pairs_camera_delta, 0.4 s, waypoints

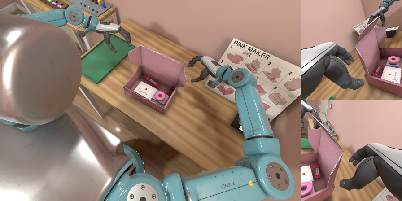R 185 -125 680, -46 21 86, -10 -98 19, 56, tips 15 11 124, 21 82 126, 4 82 125. L -140 -257 736, 36 64 68, -90 42 9, 56, tips 15 -11 124, 21 -82 126, 4 -82 125. Base. Camera 1553, 2 -45 -89

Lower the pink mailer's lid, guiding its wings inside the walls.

R: position x=+0 y=+0 z=+0 grip=-1 thumb thumb_x=+0 thumb_y=+0 thumb_z=+0 index index_x=+0 index_y=+0 index_z=+0 middle middle_x=+0 middle_y=+0 middle_z=+0 | L: position x=+48 y=-9 z=+11 rotation rx=-2.4 ry=-0.8 rz=-1.5 grip=+1 thumb thumb_x=+0 thumb_y=+1 thumb_z=+0 index index_x=+0 index_y=+0 index_z=+0 middle middle_x=+0 middle_y=+0 middle_z=+0 | base forward=+0 left=+0 turn_left=+0.0
